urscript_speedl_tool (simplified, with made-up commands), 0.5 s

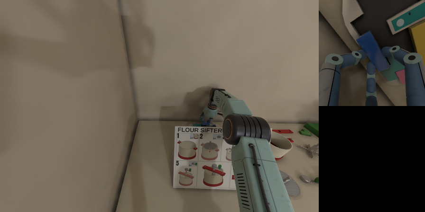R 351 591 590, 1 100 4, -87 3 -50, 28, tips 0 -20 145, 26 14 146, -15 7 146. Base. Camera 628, 0 60 80, 100 0 0

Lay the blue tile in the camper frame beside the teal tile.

speedl(in_tool([0.005, 0.003, 0.005, 0.00, 0.00, 0.00]), a=5)
rq_move(232)
set_thumb([0.000, 0.000, 0.000])
set_index([0.003, 0.000, 0.001])
set_middle([0.000, 0.000, 0.000])
set_base([0.000, 0.000, 0.000])
